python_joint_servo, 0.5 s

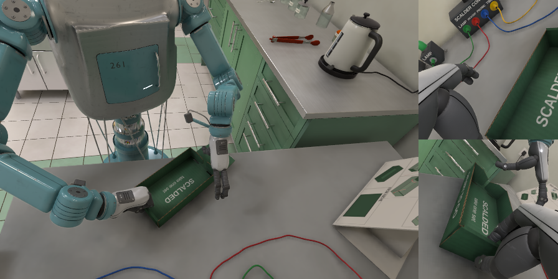R joints 57 40 -64 79 109 -53 -69, 509 -132 24, 4 26 -96, 12 96 26, 0, tips 15 37 124, 18 54 125, 7 45 63. L joints 50 18 -43 99 30 -88 32, 533 74 87, -11 -4 -99, -95 29 9, 96, tips 15 37 106, 22 -130 107, 4 -130 109. Torso joints 308. Base. Camera 824 -227 695, -50 46 -74, 55 82 14
right.servo_j([0.998, 0.703, -1.122, 1.376, 1.911, -0.929, -1.206])
right.gripper.move(0.000)
right.move_thumb(0.015, 0.037, 0.124)
right.move_index(0.018, 0.054, 0.125)
right.move_middle(0.007, 0.045, 0.063)
left.servo_j([0.866, 0.306, -0.748, 1.727, 0.523, -1.529, 0.555])
left.gripper.move(0.096)
left.move_thumb(0.015, 0.037, 0.106)
left.move_index(0.022, -0.130, 0.107)
left.move_middle(0.004, -0.130, 0.109)
torso.move(0.308)
base.move(0.000, 0.000, 0.000)

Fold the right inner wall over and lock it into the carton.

right.servo_j([1.000, 0.709, -1.121, 1.384, 1.910, -0.935, -1.195])
right.gripper.move(0.009)
right.move_thumb(0.015, 0.026, 0.124)
right.move_index(0.017, 0.067, 0.124)
right.move_middle(0.007, 0.043, 0.066)
left.servo_j([0.827, 0.497, -0.672, 1.766, 0.821, -1.398, 0.168])
left.move_thumb(0.015, 0.037, 0.107)
left.move_middle(0.004, -0.130, 0.108)
